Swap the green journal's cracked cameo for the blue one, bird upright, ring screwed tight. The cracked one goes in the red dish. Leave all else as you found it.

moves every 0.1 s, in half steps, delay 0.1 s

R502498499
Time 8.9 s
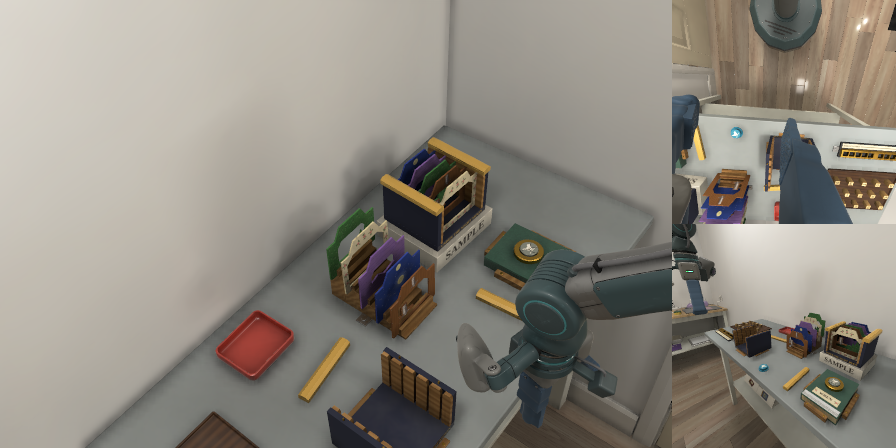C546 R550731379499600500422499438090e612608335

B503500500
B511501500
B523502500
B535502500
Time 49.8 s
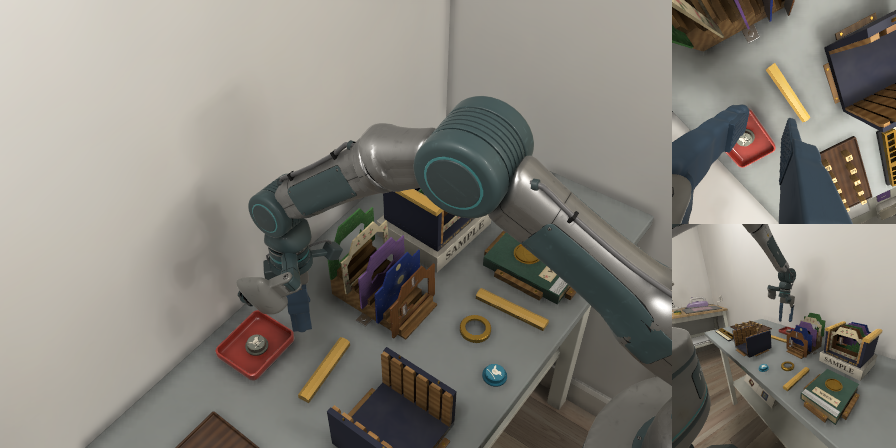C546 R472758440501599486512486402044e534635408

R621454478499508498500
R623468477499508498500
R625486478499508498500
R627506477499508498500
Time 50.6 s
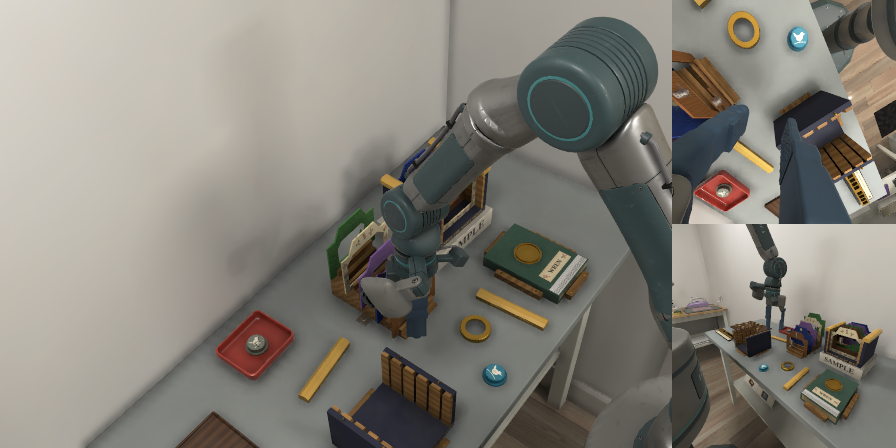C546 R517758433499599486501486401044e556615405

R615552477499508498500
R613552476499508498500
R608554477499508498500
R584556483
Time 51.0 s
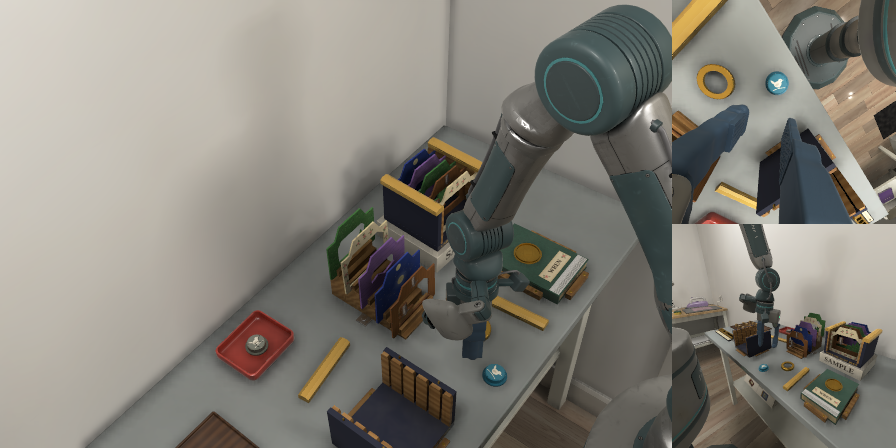C546 R540768429499599485495485401044e562616411

R547556489
R515542498502500499500
R502520499
hold
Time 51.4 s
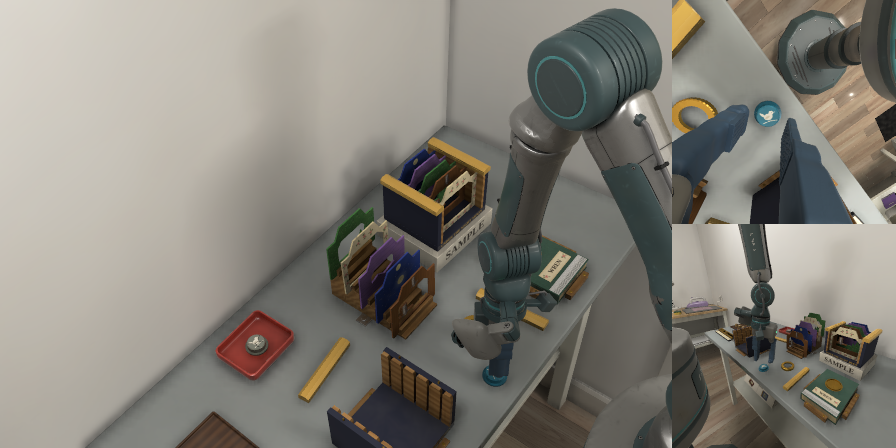C546 R549779428499599485494485401044e562622420

R502498496
hold
hold
hold
hold
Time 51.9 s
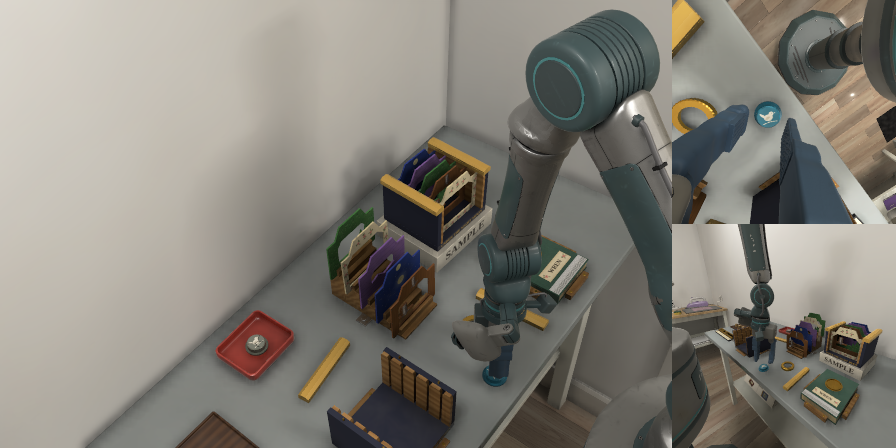C546 R549779427499599485494485401044e562622420

hold
R499498498
R496500498
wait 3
R499514498
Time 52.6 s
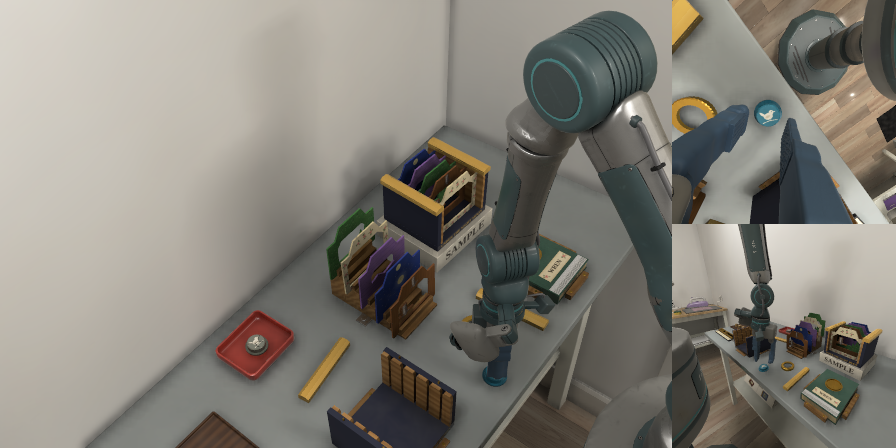C546 R548779427499599485494485401044e561622420

R498530497
R498536497
R499528498
R501522497
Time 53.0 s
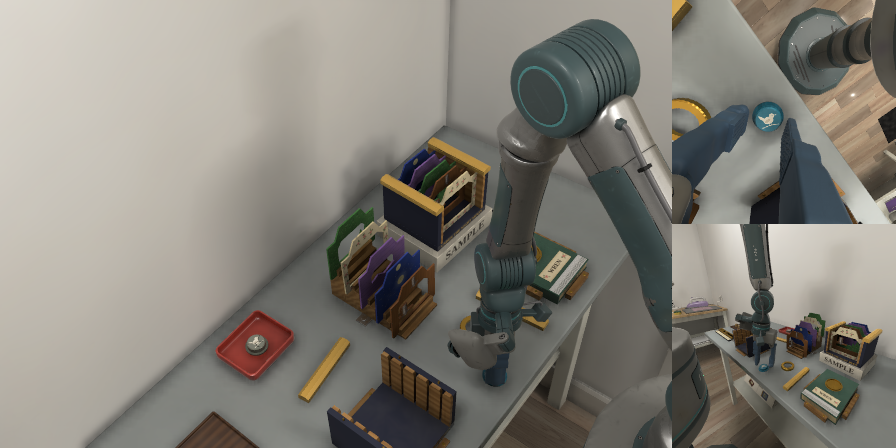C546 R548785427499599485494485401044e559627423

R502518499
R501512502
R502504503500502500484
R501498502
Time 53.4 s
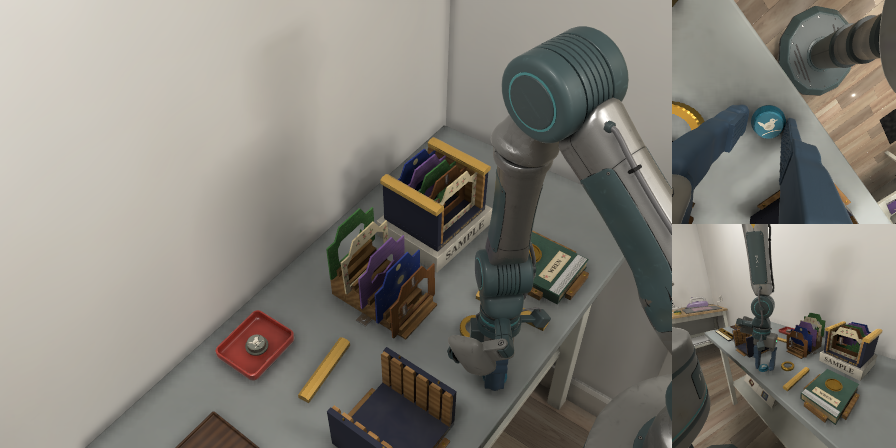C546 R548788428499599485494485401044e557630426

hold
hold
hold
R502498499501500502494
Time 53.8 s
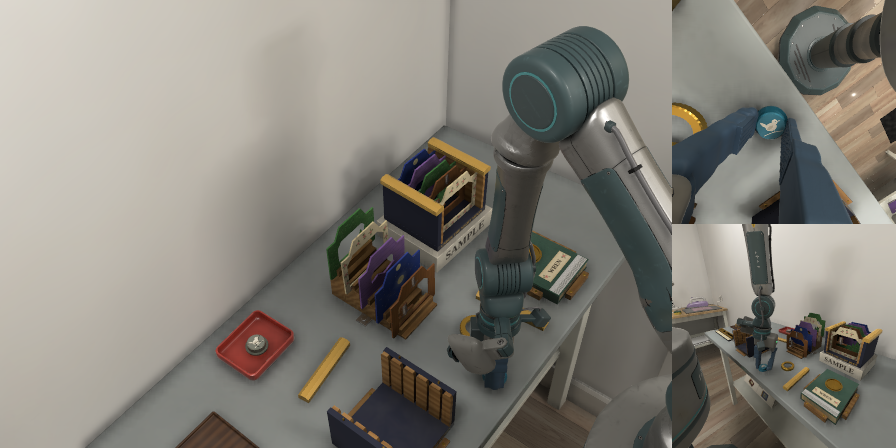C546 R548788428499599485493485401033e557630426

hold
hold
hold
R501476497
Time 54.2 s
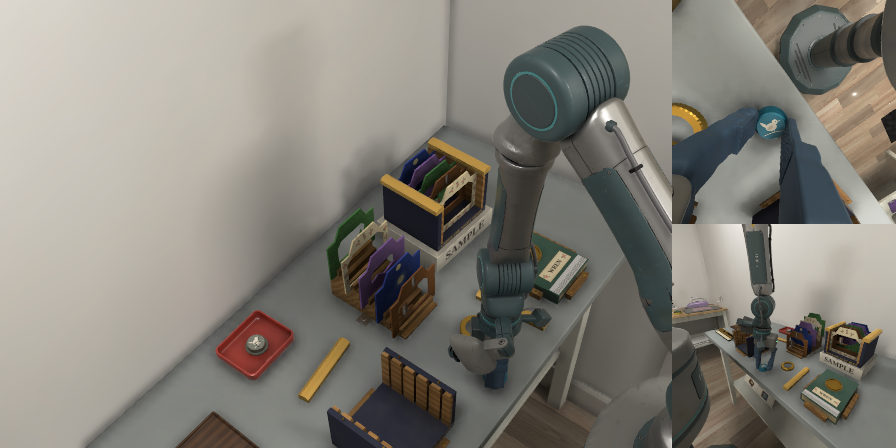C546 R548788428499599486493486401033e557630426

R503452501500498500500
R507434512500488500500
R517434527499474498500
R531452556499452498500
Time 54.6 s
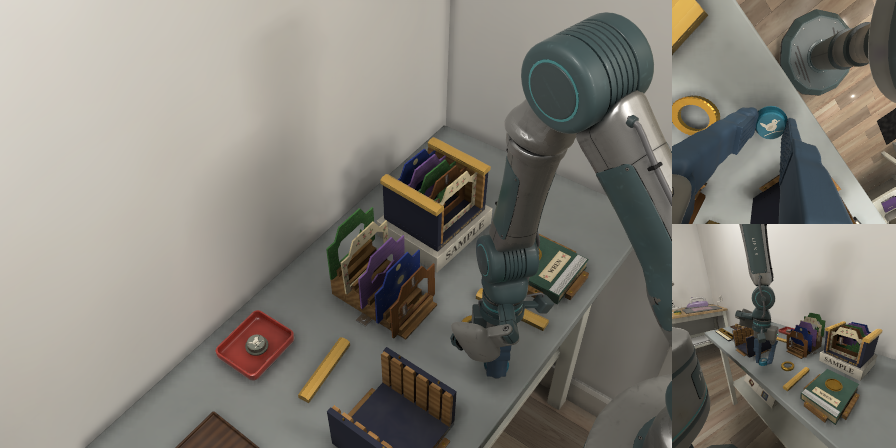C546 R548779429499599486498486401033e561624422

R544476581499430498500
R550494598500418500500
R552498605502416499500
R552498605502416499500
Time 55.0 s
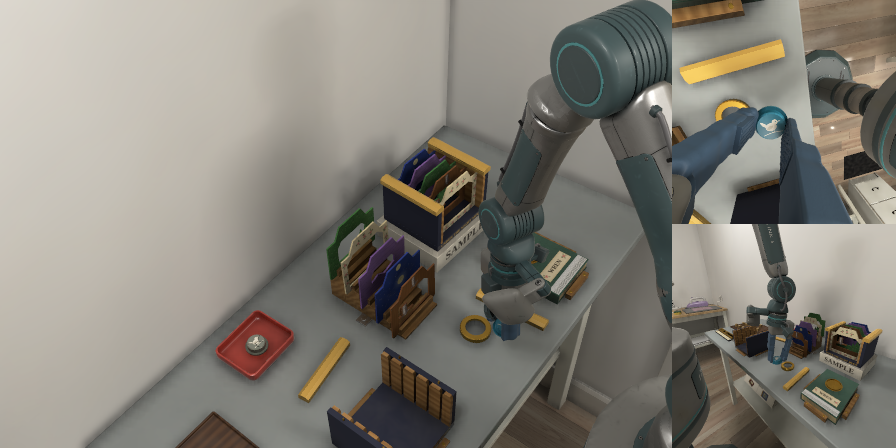C546 R556774446506599486544485411033e569621424

R549500604502414499500
R546500606502414499500
R544500607502414499500
R542498608502414499500
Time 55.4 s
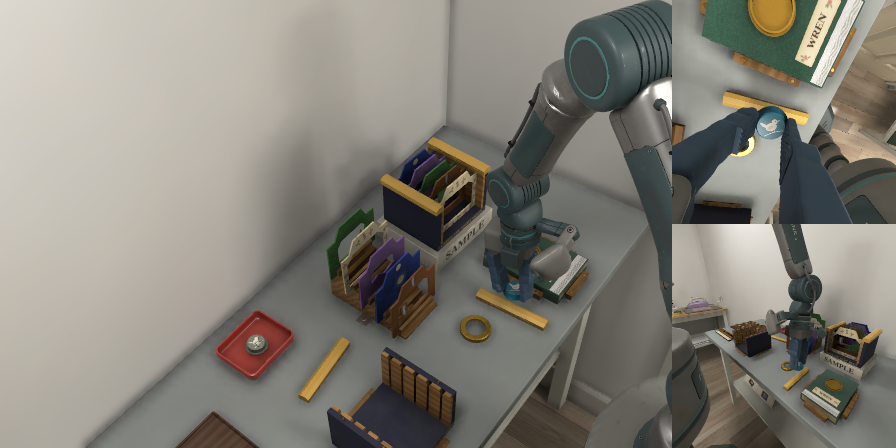C546 R567774470513599493589485457033e576627433

R540500609503414501500
R538498606503418501500
R534500599503422501500
R525502577502438499500
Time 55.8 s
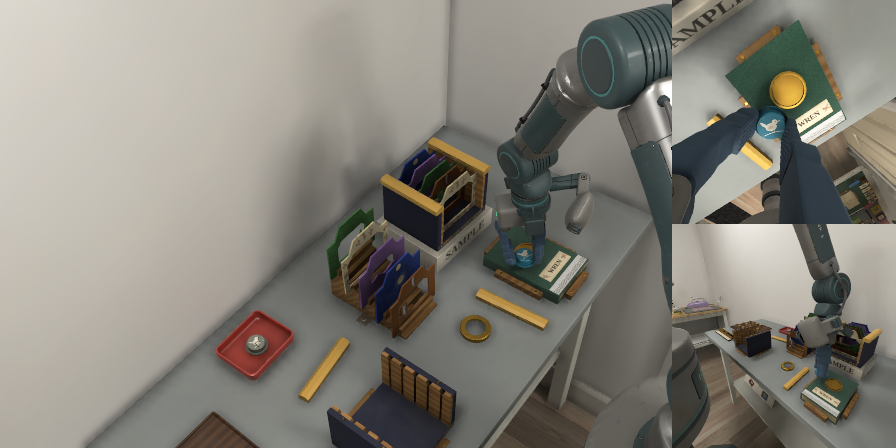C546 R575774492514599501598486512033e581632439

R513506551502458499500
R504504526503480501500
R500502507503492501500
R499498498
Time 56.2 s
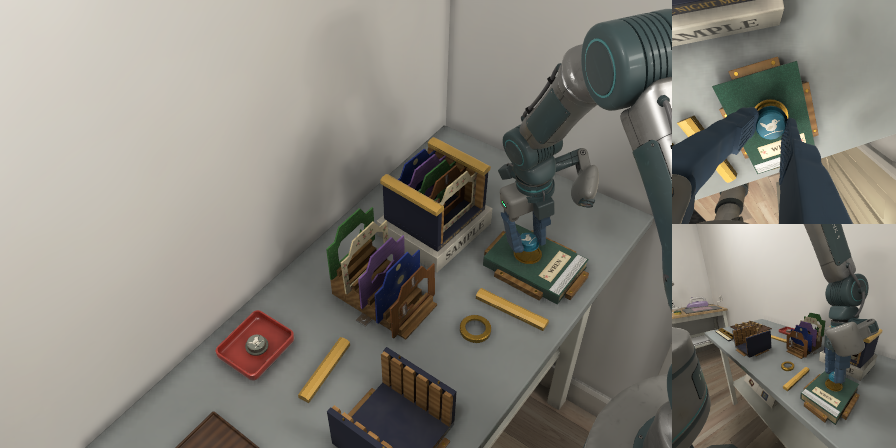C546 R577775499514599504594486531033e582635441

hold
hold
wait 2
R502512496
R503526493
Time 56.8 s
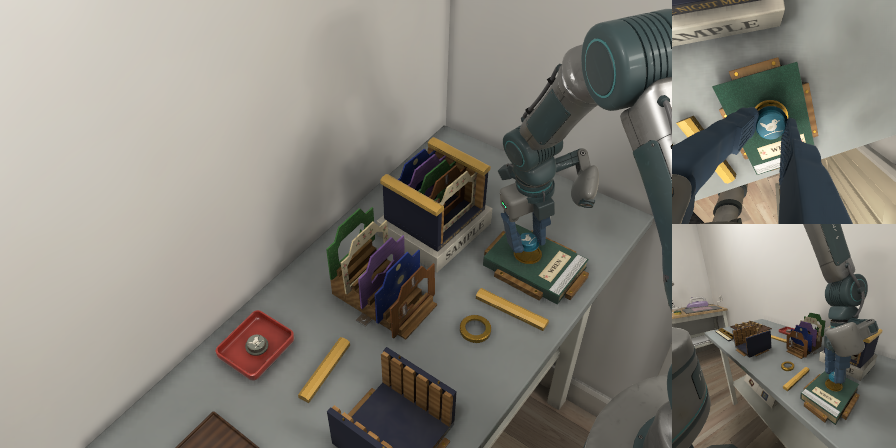C546 R576775499514599505594485531033e582635441

R503532493
R502524496
R501512497
hold
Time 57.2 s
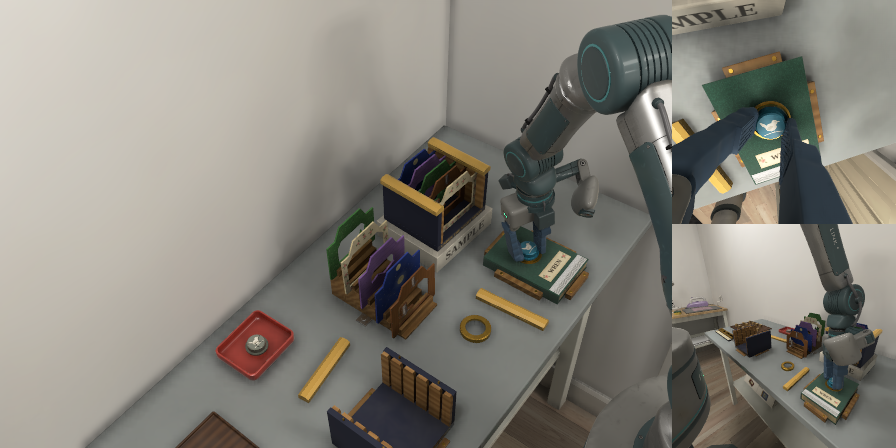C546 R577781498514599505594486531033e582638444

hold
hold
hold
R499502498502502499510
R499502498502502499508
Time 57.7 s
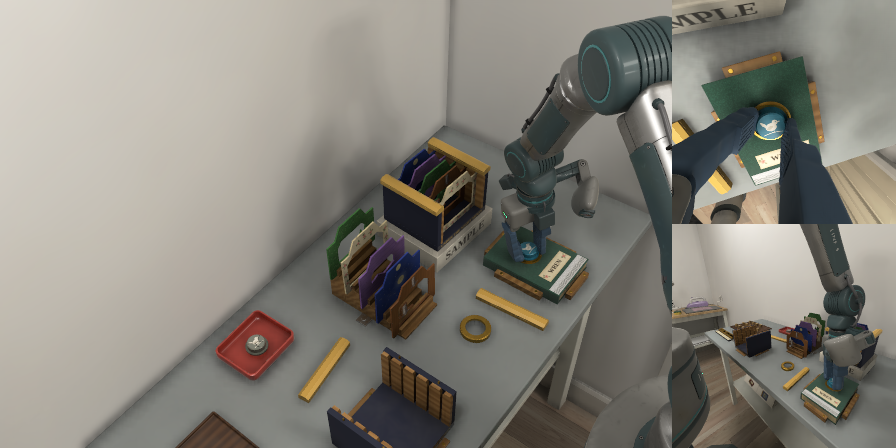C546 R577781498513599504594486531033e582638444

hold
R499502498
R499498498
hold
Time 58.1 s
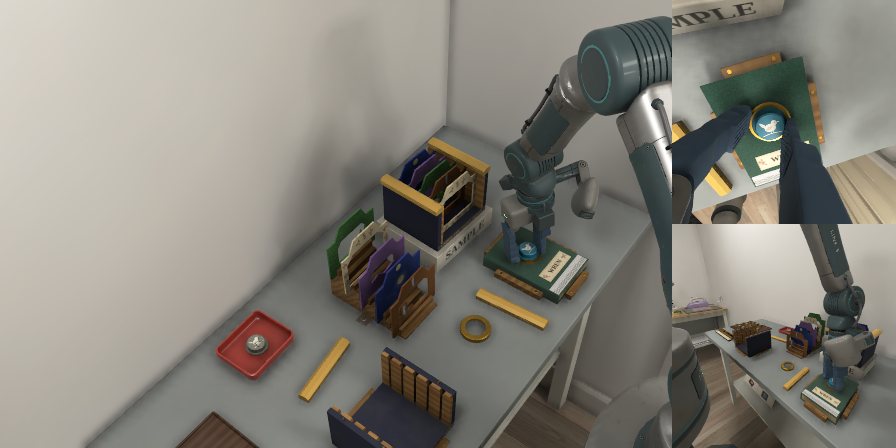C546 R577782498514599505594485531041e582639444

R502496499
R503494501
R504480500
R502458496
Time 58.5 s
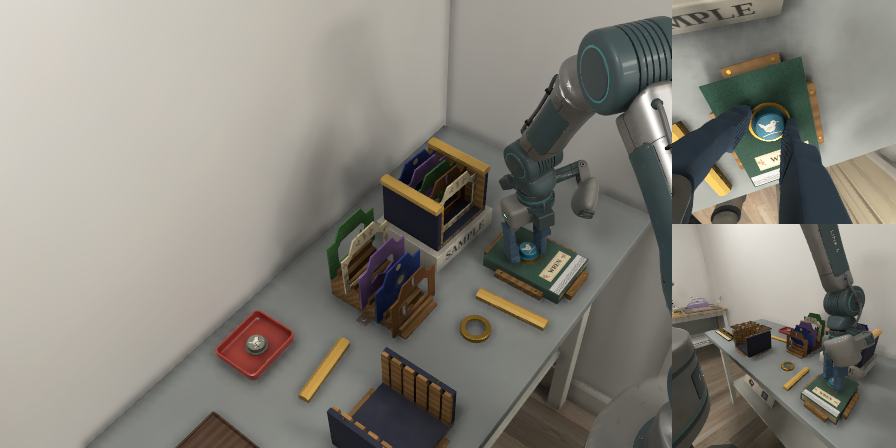C546 R577781499514599505594485531041e582638444

R488446477500502500507
R463456445499506503500
R441474414498510504514
R432488399498512504500
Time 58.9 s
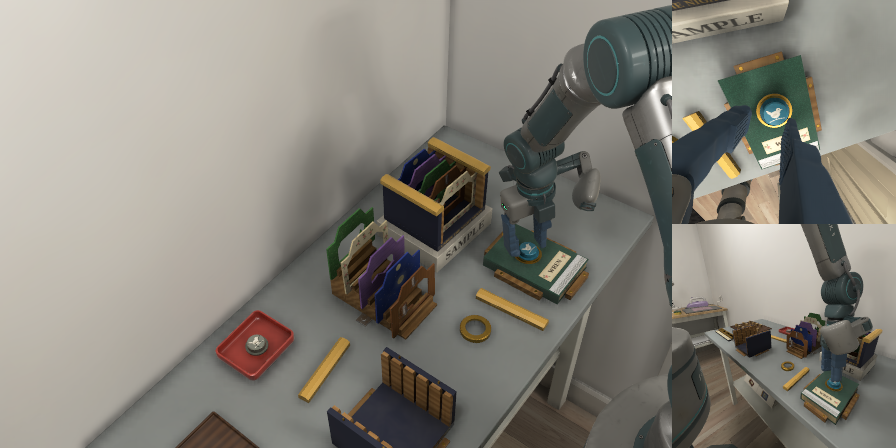C546 R573773492513599504595486528053e580629437

R427496392498514504506
R428498389499514506500
R429502391499514506506
R433510398499512506500
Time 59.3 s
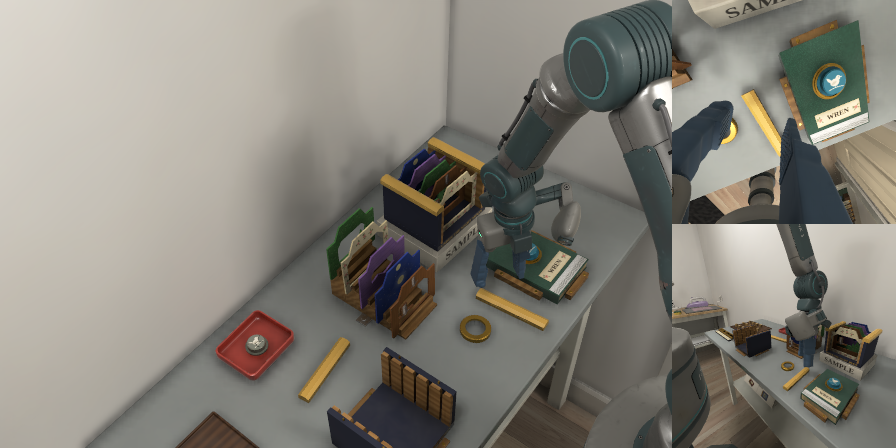C546 R559772471511599503598489519065e571624427

R448528422498510504500
R472544456
R491542486
R501524497
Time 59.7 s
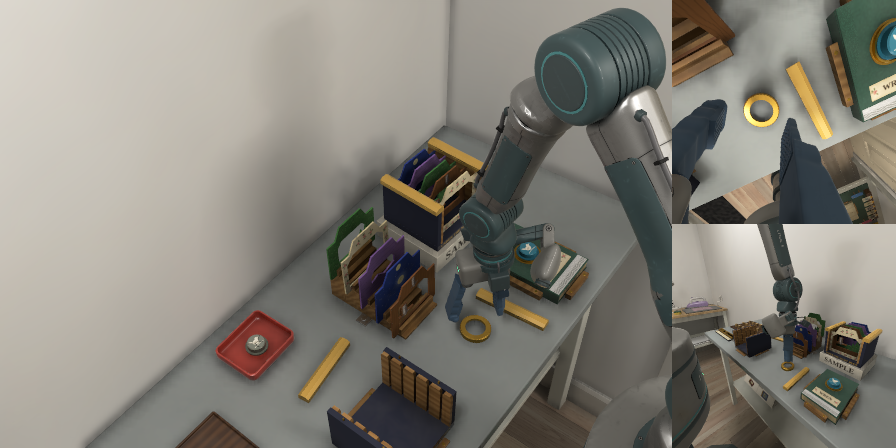C546 R551779458509600502599491514067e564627427

hold
hold
hold
hold
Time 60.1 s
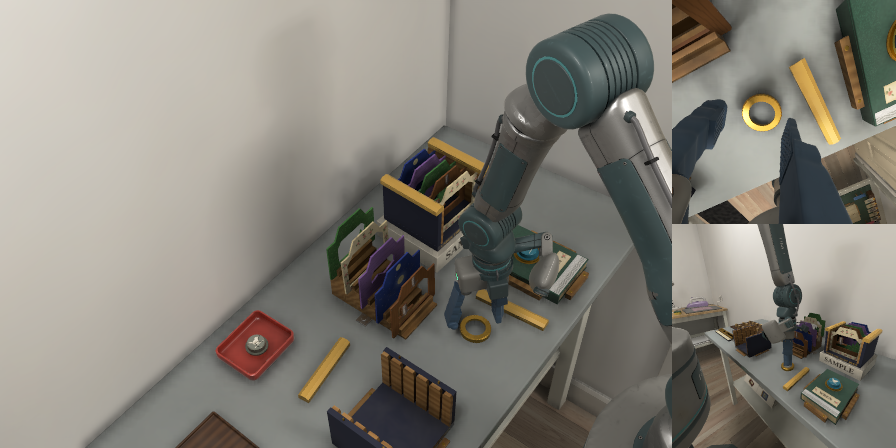C546 R551780458509600501599491514067e564628428

hold
hold
R500514500
R500528500
R502534499
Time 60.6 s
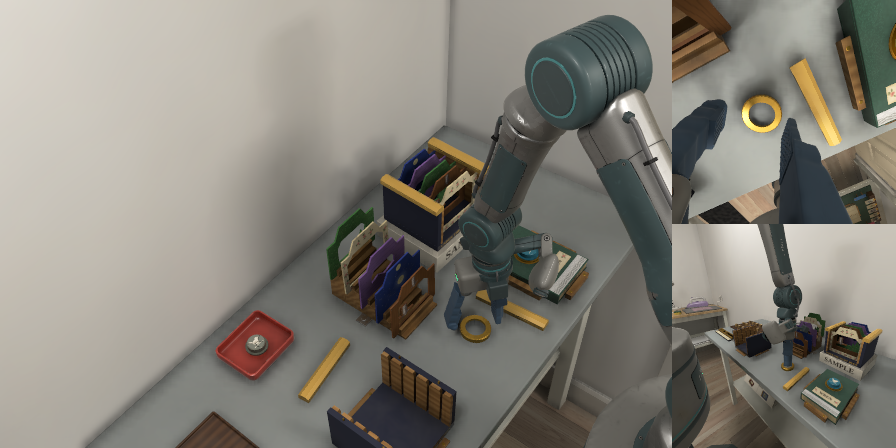C546 R551782458509600501599491514067e563628428

R502528499
R501522497
R501518497
R496510498
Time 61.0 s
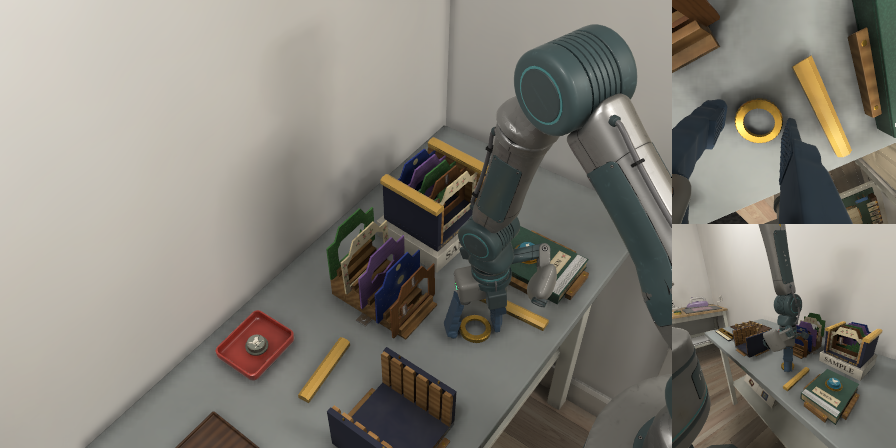C546 R551788458509600501599491514067e561633432

R496504498500500500460
R496498498500500500460
R499498498500500500460
R499498498
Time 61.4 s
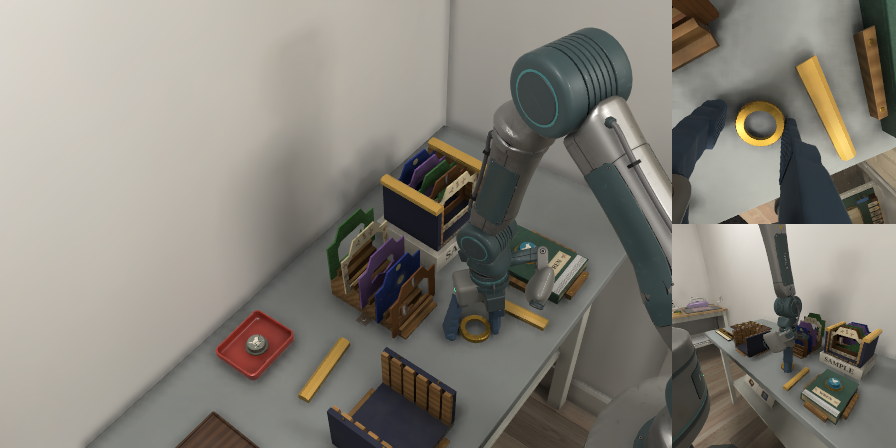C546 R550789458509600501599491514067e560635432

hold
hold
hold
R502498499500500500460
R502498499500500500490
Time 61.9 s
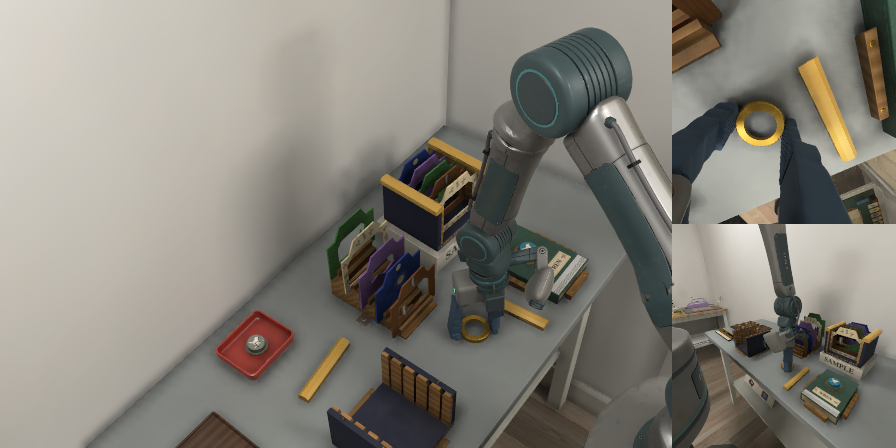C546 R550789458508600501599492514056e560635432

R502498499500500500490
R501498497502500499490
hold
hold
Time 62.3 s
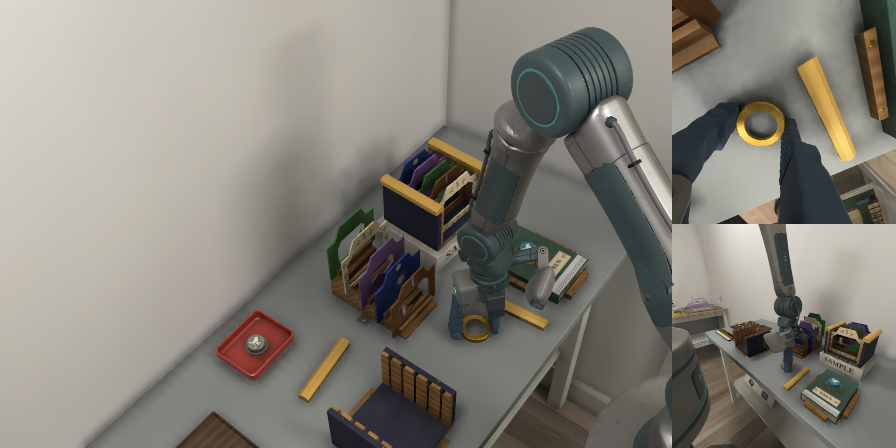C546 R550789458508600501599492514056e560635432

hold
hold
hold
R502476499
R502454499
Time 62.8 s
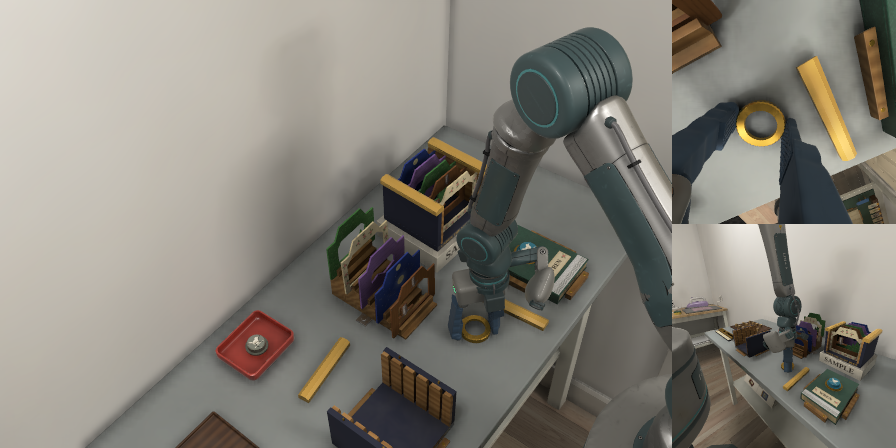C546 R550789458508600501599491514056e560635432

R504432502
R510430508
R528440537
R548460564
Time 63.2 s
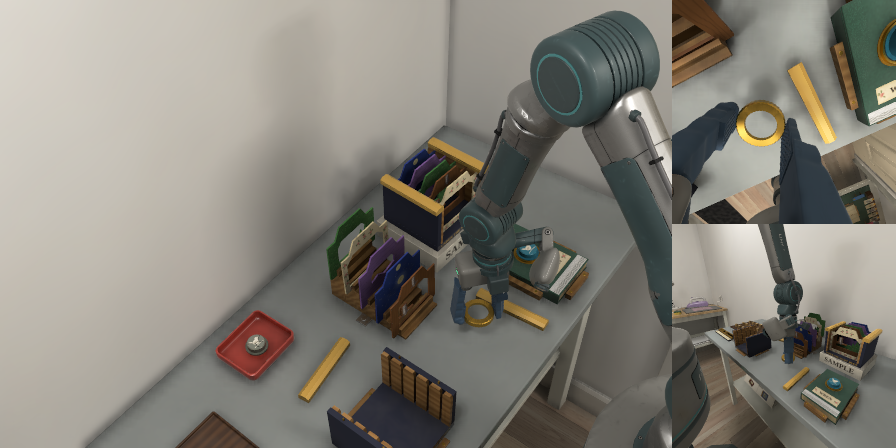C546 R551777459508600502599491514056e564626427

R566480586
R574492595
R576496599
R575496597
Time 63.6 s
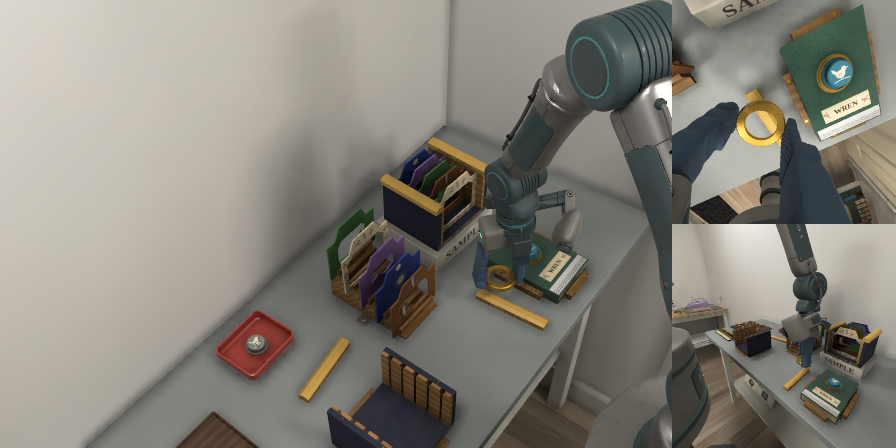C546 R564773477508600501599492514056e575626431

R573498593
R567500588502500499500
R548514562
R525526532
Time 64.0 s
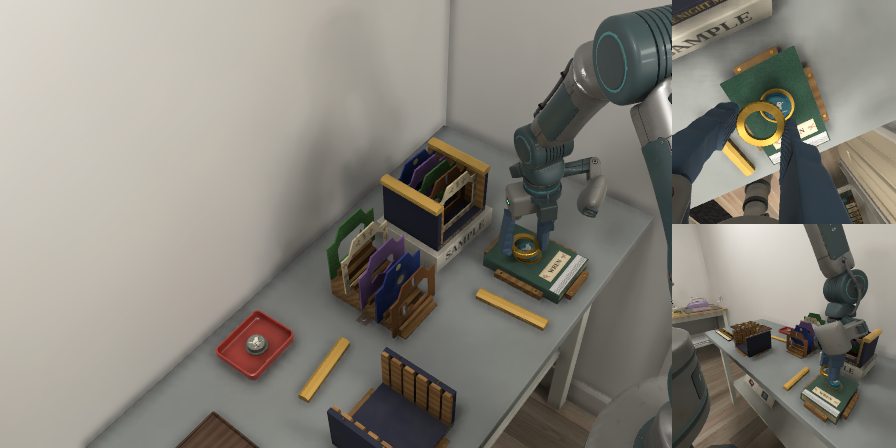C546 R579774497508600500599492514056e586633441

R507522507
R500508500
hold
hold
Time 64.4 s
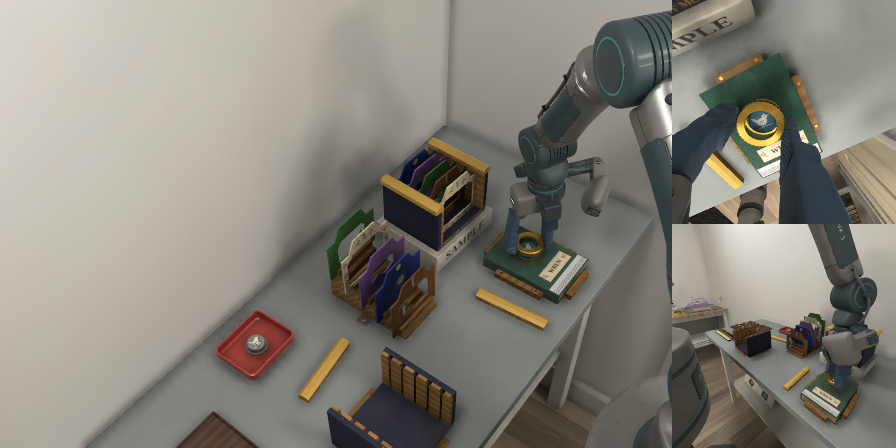C546 R580777499509600501599491514056e586636443

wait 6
R498496497
hold
hold
R501496497
hold
R501502497
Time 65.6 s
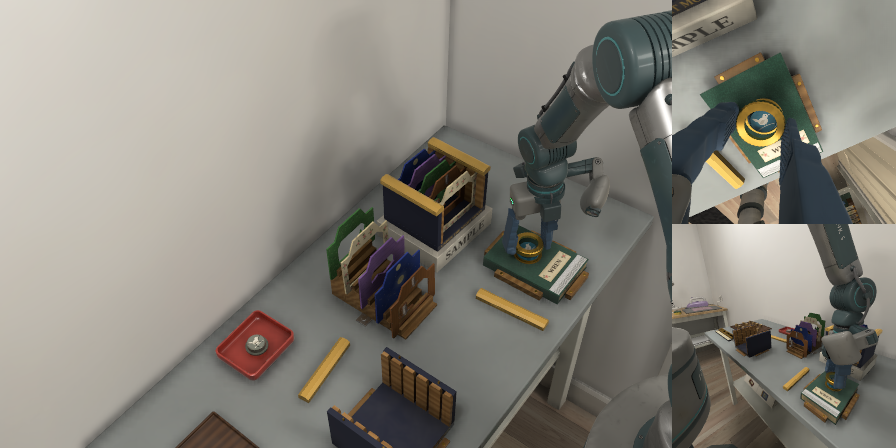C546 R579777499509600501599491514056e586636443

R501512497
R501520497
R501520497
R501514497
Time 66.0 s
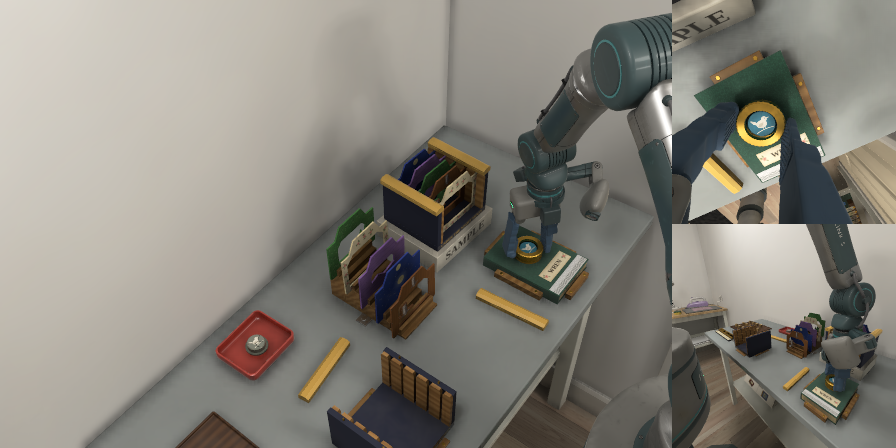C546 R580781498509600501599491514056e586637444

hold
hold
R499500487500548500500
R496500474500596500500
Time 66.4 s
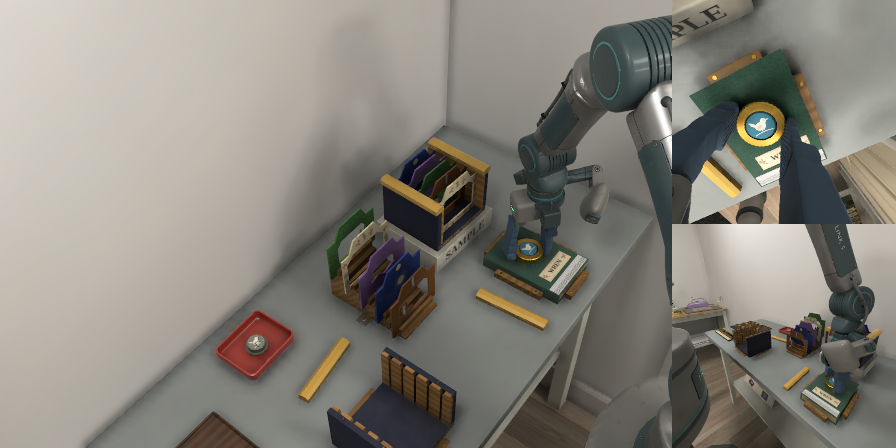C546 R580782498508600500600492505056e586639445

R491500468500624500500
R486500471500624500500
R481500474500624500500
R477500479500624500500
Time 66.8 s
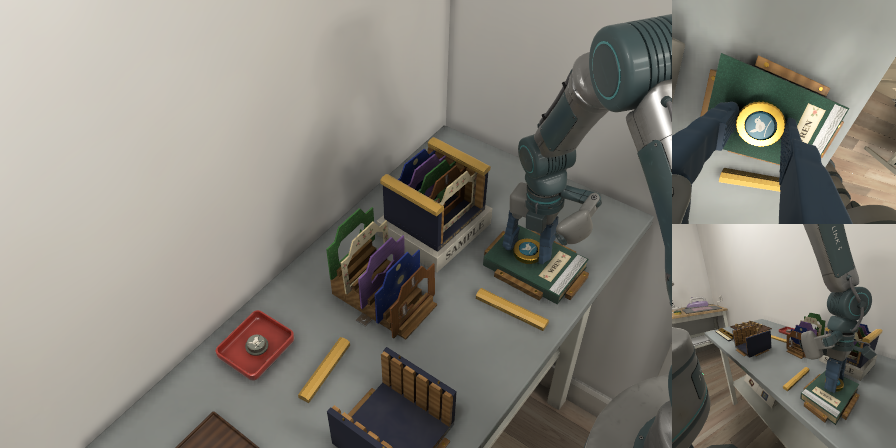C546 R578782493506600495577492436055e586638445

R473500484500626500500
R469500489500626500500
R469500496500626500500
R469500500500624500500
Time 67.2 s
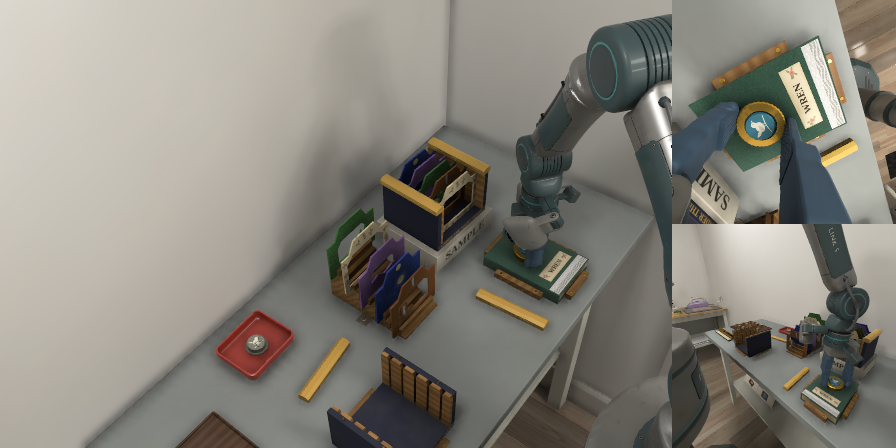C546 R573782490501600492502492400056e585638445

R472500508501624502500
R474500512501618502500
R485500510501584502500
R492500503501544502511
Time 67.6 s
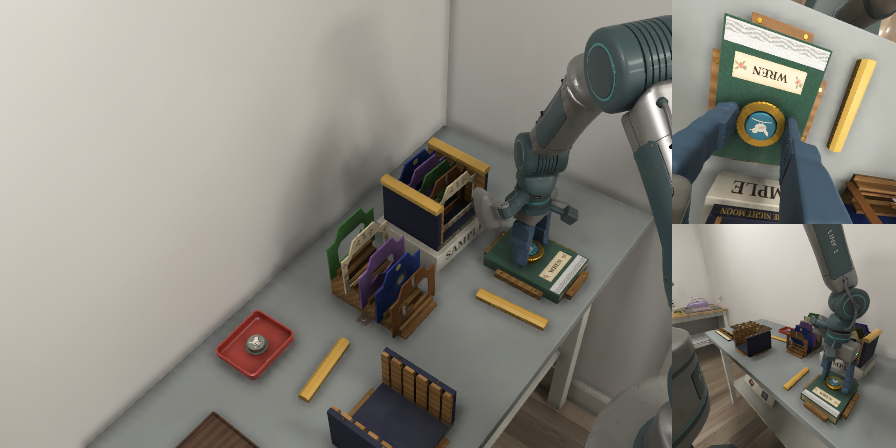C546 R567782493494600494425491434056e584639445

hold
R498500497500504500500
hold
R500496496500492500500
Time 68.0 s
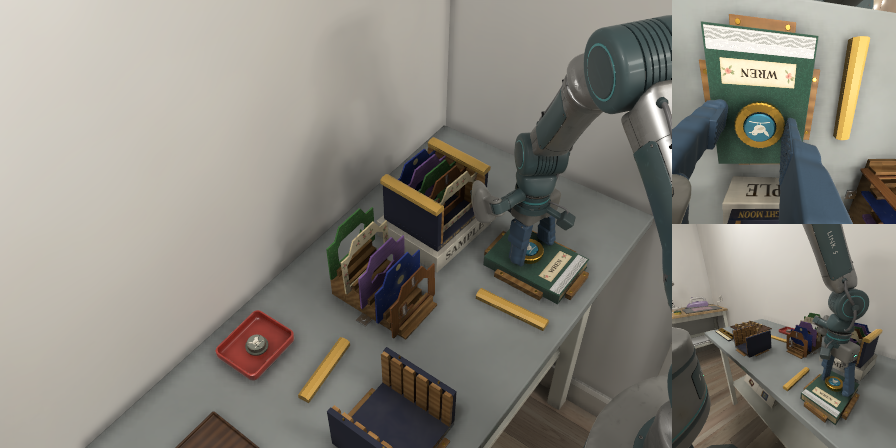C546 R567782493493600494421491439067e584639445

R507496484500452500500
R515496474501410502500
R523498476501382502500
R528496485500378500500
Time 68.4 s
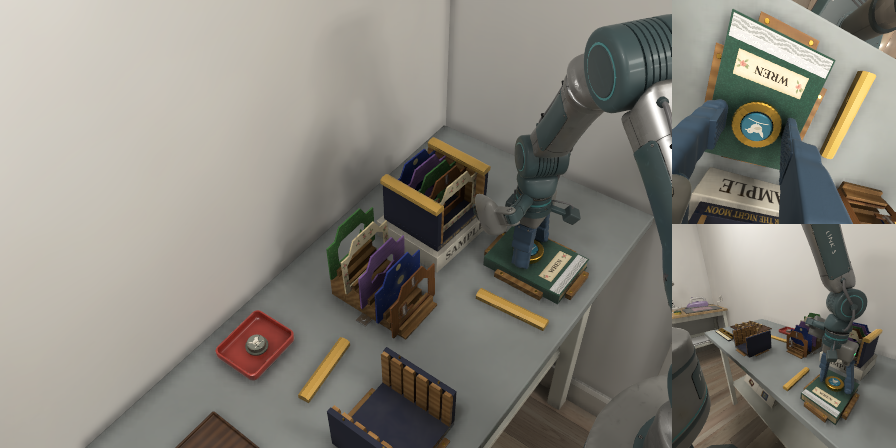C546 R569782490495600493452491413067e584638444

R533498493499376498500
R533498500500376500500
R533498508500376500500
R530496514500378500500
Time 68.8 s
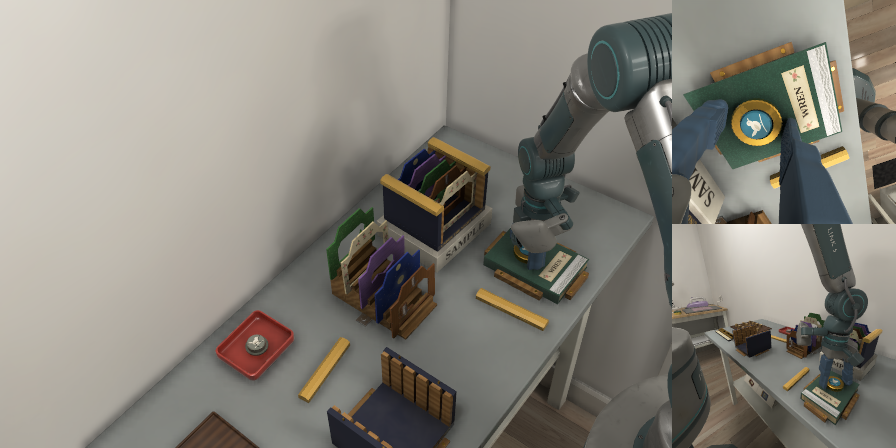C546 R575782490502600492535492407067e585638444

R524496520499378498500
R520498525499378498500
R514498529500376500500
R506496529500384500500
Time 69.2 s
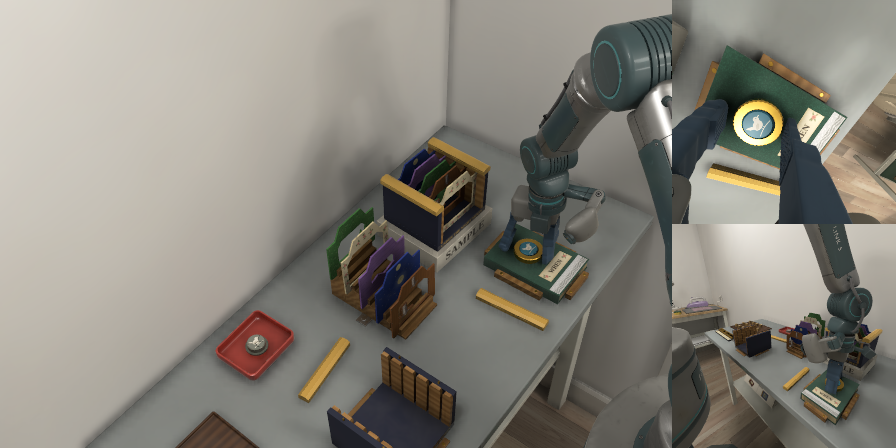C546 R580782494508600497593491465067e586638445

R498496520500418500500
R493498507502458499460
R493498500502486499460
R496496498502498499460
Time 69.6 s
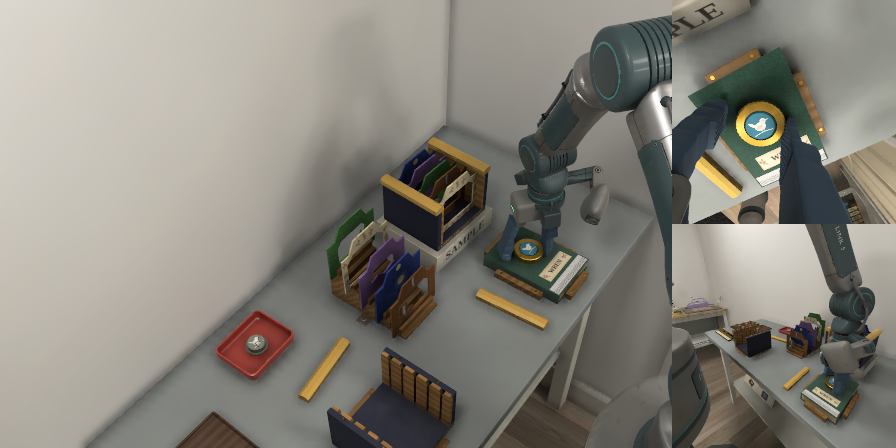C546 R580782498509600501599491514056e586639445

R498498497500502500460
R500498496500510500490
R499498487500548500490
R497498476500592500490
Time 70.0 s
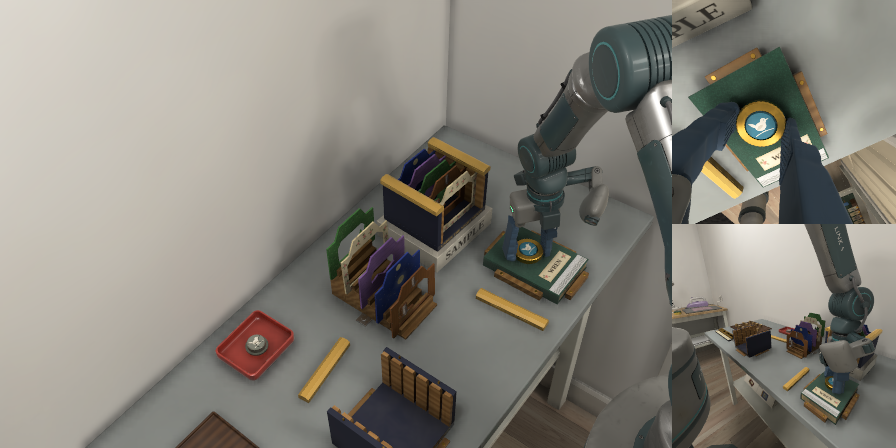C546 R580782498509600501599491510055e586639445

R492498469502618499500
R486498471502624499500
R481498474500624500500
R477498479498624501500
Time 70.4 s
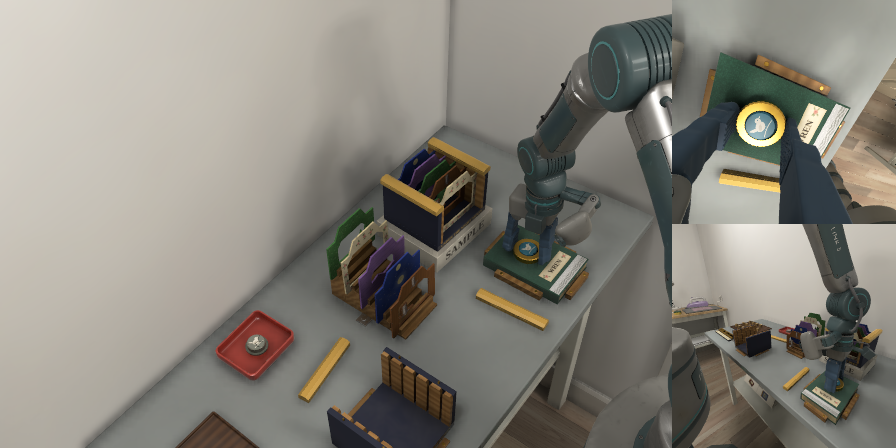C546 R578782493507600495576492436055e585638445

R473498484500624500500
R471498488500624500500
R470498493500624500500
R469498500500622500500
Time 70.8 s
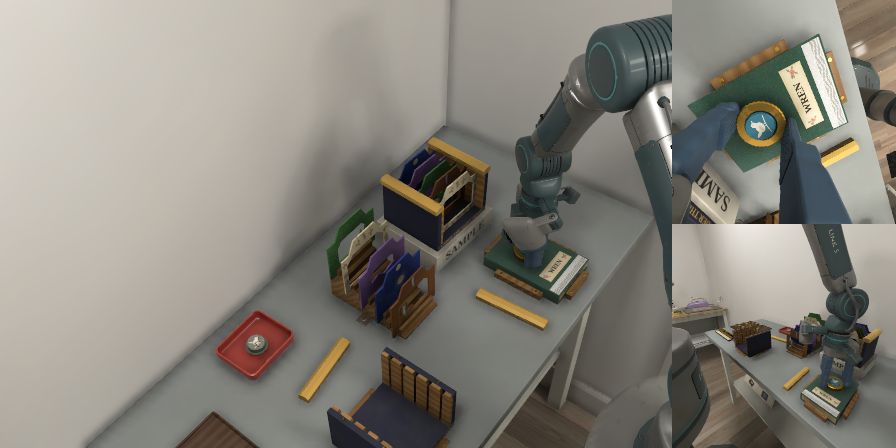C546 R573782490501600492501492400055e584638445

R471498506501622502500
R476498510501616502500
R485498510501582502500
R492498503501542502512
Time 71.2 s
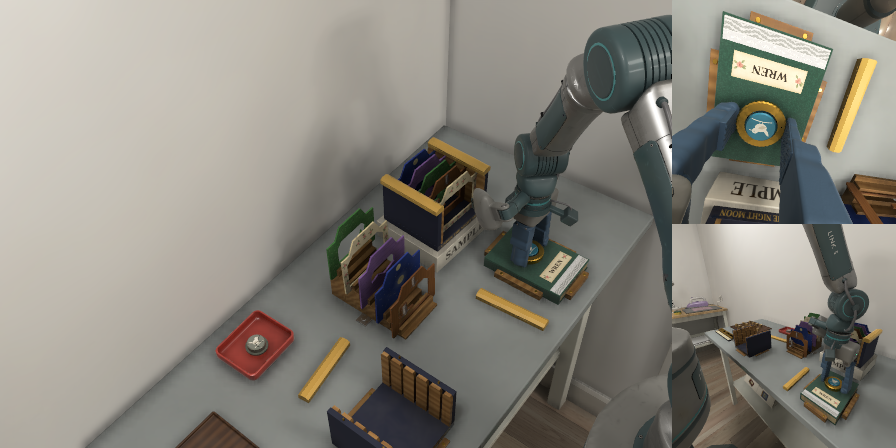C546 R568782493494600494428491431055e584639445

R496498498500514500500
hold
hold
R502498496501490502500
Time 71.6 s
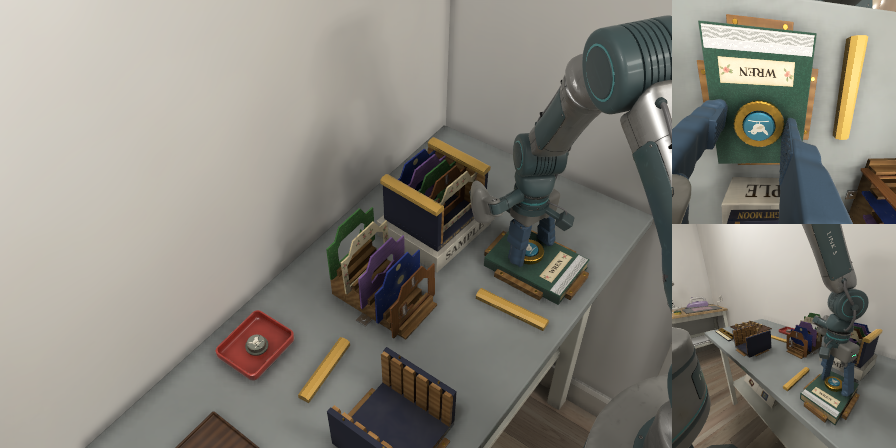C546 R567782493493600494421491440067e584639445

R508496486501452502500
R514496477501408502500
R521496477500382500500
R531498485500376500500
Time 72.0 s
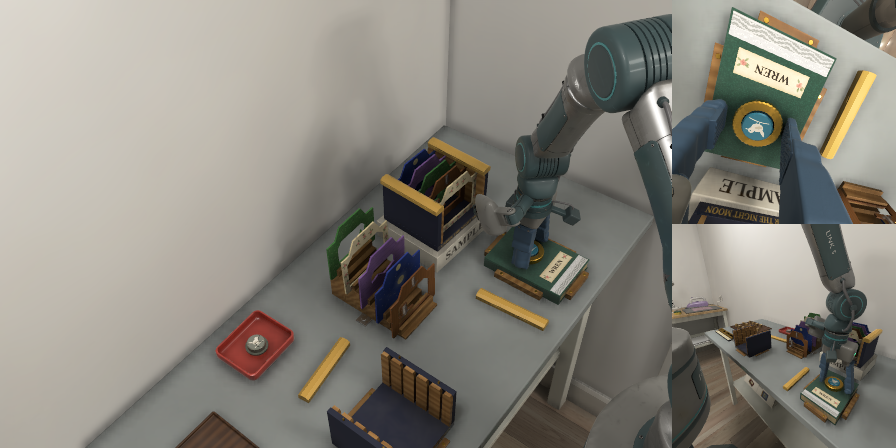C546 R569782490495600493452491413067e584638444

R533498493500376500500
R535496499500376500500
R533496508500376500500
R528496515499378498500
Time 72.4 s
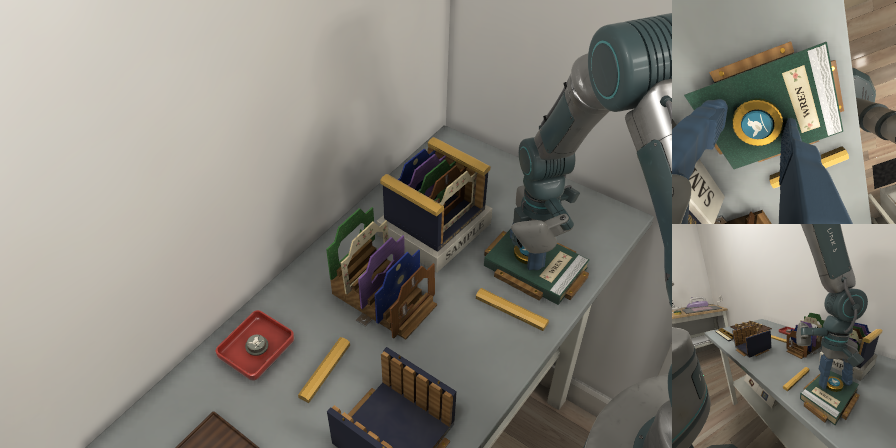C546 R575782489502600492535492407067e585638444

R526498522499378498500
R520498525500378500500
R514498529500376500500
R506496529500384500500
